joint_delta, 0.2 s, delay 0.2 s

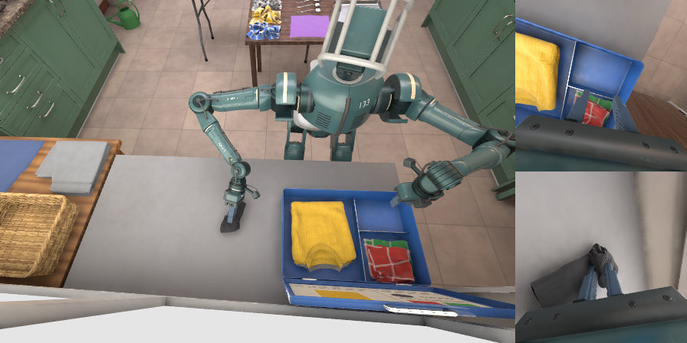R joints 88 86 -111 124 22 -50 -8, 472 -410 810, 75 -19 -63, 62 -15 77, 15. L joints 99 45 -79 105 -79 104 -112, 432 186 965, 0 -1 -100, -10 100 -1, 41. Torso joints 277. Base. Camera 723 -242 1725, -46 -7 -89, -7 100 -5

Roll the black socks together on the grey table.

R500506501509501495497505 B500500500
